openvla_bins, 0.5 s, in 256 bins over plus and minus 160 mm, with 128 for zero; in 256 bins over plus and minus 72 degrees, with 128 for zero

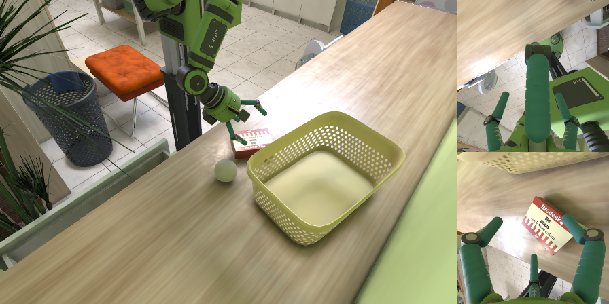R 62 -75 801, 65 42 63, -22 90 -38, 102. L 179 -516 745, -2 68 73, -67 53 -51, 102. Camera 1533, 2 -68 -73

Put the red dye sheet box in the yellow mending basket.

144 137 144 128 128 127 254 128 128 128 128 128 128 255
